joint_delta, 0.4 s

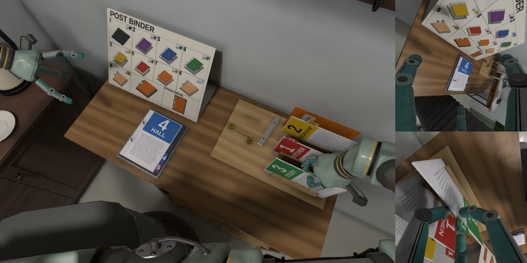R joints 20 113 -69 101 -69 46 57, 215 -622 151, 9 11 -99, 8 99 12, 12, tips 0 -19 147, 4 2 142, -16 7 147. L joints 75 29 -73 67 -91 80 -59, 618 63 234, 2 -71 -71, 42 -64 65, 142, tips 0 82 147, 71 -41 147, -71 -41 147. Torso joints 485. Base. Camera 99 -289 866, 40 -3 -92, -14 -99 -3

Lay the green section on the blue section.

R525575545520514597460502t500502499i487493490m501501500 L500500500499500501499500 B500500500
